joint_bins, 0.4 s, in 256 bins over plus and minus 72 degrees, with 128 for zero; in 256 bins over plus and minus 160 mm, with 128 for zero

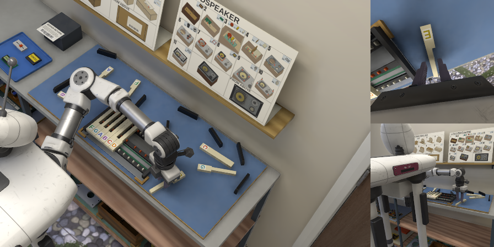R joints -29 108 76 123 68 92 -84, 544 -228 46, 0 0 -100, -23 -97 0, 28. Torso joints 447. Base. Camera -78 -715 1480, 48 33 -81, 65 -76 7

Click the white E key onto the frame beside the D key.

128 127 131 129 131 126 128 0 128 128 128 128
